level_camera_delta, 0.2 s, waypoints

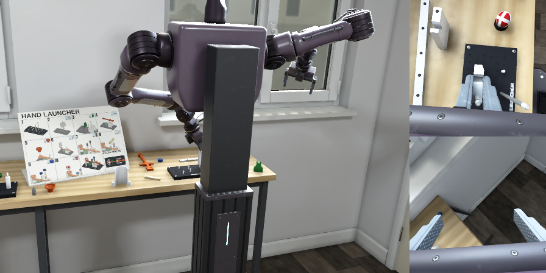R 443 328 1866, 5 83 56, 93 17 -33, 110. L 28 626 1758, 42 89 15, 35 0 -94, 13. Base. Camera 709, 1 30 95, 100 -5 0

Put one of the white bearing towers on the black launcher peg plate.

R500500500 L500509500500500500487 B500500500
